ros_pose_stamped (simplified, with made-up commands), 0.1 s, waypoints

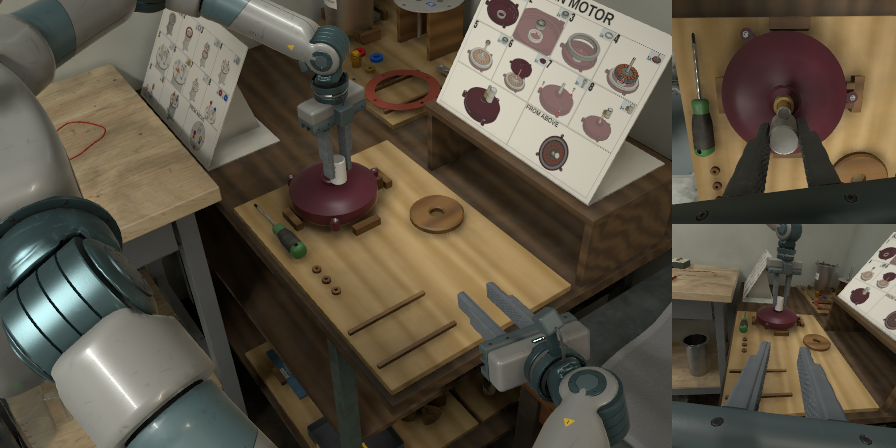R 565 -232 252, 19 95 -25, 98 -20 -1, 34. L 651 288 130, 0 0 -100, 99 13 0, 31. Base. Camera 50 -782 1055, 36 66 -66, 84 -54 -8
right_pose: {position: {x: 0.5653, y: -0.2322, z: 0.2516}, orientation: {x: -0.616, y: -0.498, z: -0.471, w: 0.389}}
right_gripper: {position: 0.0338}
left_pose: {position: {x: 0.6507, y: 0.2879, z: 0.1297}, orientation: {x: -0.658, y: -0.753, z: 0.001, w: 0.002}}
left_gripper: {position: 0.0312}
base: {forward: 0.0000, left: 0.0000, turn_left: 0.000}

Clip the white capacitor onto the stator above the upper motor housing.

right_pose: {position: {x: 0.5651, y: -0.2323, z: 0.2512}, orientation: {x: -0.616, y: -0.497, z: -0.471, w: 0.389}}
left_pose: {position: {x: 0.6507, y: 0.2879, z: 0.1237}, orientation: {x: -0.660, y: -0.751, z: -0.001, w: 0.001}}
left_gripper: {position: 0.0000}
base: {forward: -0.0002, left: 0.0002, turn_left: 0.000}
